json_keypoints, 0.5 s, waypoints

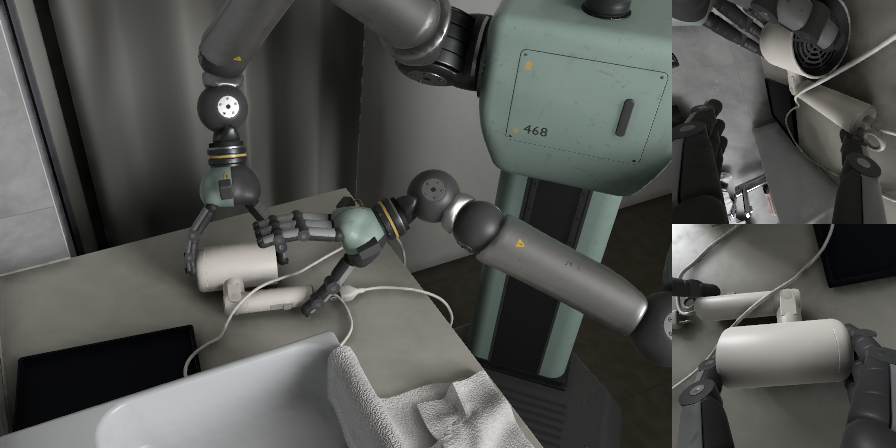R 389 -446 44, 46 27 -85, 51 -86 0, 125, tips 0 -70 145, 23 68 146, 0 72 146, -23 68 146. L 426 -339 88, 57 -72 -38, -6 42 -90, 126, tips 0 74 146, 23 -74 147, 0 -74 147, -23 -74 147. Camera 1114 -13 798, -73 -27 -63, -36 93 1
{"right": {"points": [333.2, -478.4, 145.1, 351.7, -383.7, 43.4, 425.4, -508.4, 43.9], "thumb": [0.0, -70.3, 145.3], "index": [23.0, 67.8, 146.1], "middle": [0.0, 72.3, 145.6], "ring": [-23.0, 68.2, 146.1]}, "left": {"points": [356.6, -251.9, 133.6, 420.8, -307.8, 21.9, 430.3, -369.7, 153.9], "thumb": [0.0, 74.3, 145.9], "index": [23.0, -74.1, 146.5], "middle": [0.0, -74.1, 146.5], "ring": [-23.0, -74.1, 146.5]}}

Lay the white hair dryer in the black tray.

{"right": {"points": [333.6, -476.8, 150.8, 358.6, -388.5, 49.9, 422.1, -501.6, 50.0], "thumb": [0.0, -26.7, 151.4], "index": [23.0, 37.9, 150.0], "middle": [0.0, 43.5, 152.6], "ring": [-23.0, 37.7, 150.1]}, "left": {"points": [355.0, -253.2, 141.6, 418.4, -309.5, 29.7, 429.6, -370.5, 162.0], "thumb": [0.0, 79.2, 143.3]}}
